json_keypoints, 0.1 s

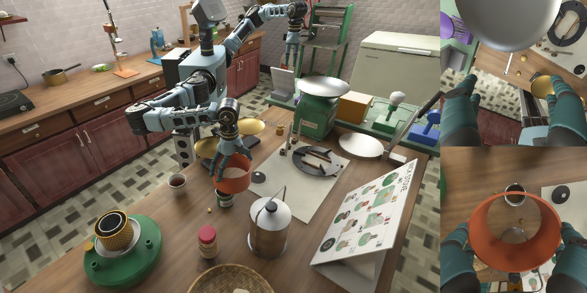R 265 -488 252, 2 0 -100, 57 82 1, 112, tips 19 -73 126, 19 76 125, -19 76 125, -19 -73 127. L 435 183 418, 0 0 -100, 0 -100 0, 112, tips 19 66 131, 19 -66 131, -19 -66 131, -19 66 131. Base. Camera 405 -1081 815, -23 76 -61, 97 25 -5
{"right": {"points": [263.1, -488.6, 372.2, 227.3, -542.0, 251.4, 303.0, -434.2, 253.0], "thumb": [19.1, -73.3, 126.2], "index": [18.6, 76.2, 124.8], "middle": [-18.6, 76.5, 124.6], "ring": [-18.6, -73.1, 126.6]}, "left": {"points": [435.1, 182.8, 538.5, 434.7, 117.0, 418.4, 434.7, 248.7, 418.5], "thumb": [18.6, 66.1, 131.0], "index": [18.6, -66.1, 131.0], "middle": [-18.6, -66.1, 131.0], "ring": [-18.6, 66.1, 131.0]}, "base": [0.0, 0.0, 0.000]}

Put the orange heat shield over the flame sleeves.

{"right": {"points": [188.4, -534.7, 391.4, 150.2, -588.8, 271.6, 226.8, -481.7, 271.2], "thumb": [18.9, -58.9, 132.0], "index": [18.6, 51.2, 133.5], "middle": [-18.6, 50.5, 133.6], "ring": [-18.6, -48.5, 134.1]}, "left": {"points": [434.9, 183.0, 538.4, 434.8, 117.1, 418.4, 434.8, 248.8, 418.5]}, "base": [0.0, 0.1, 0.000]}
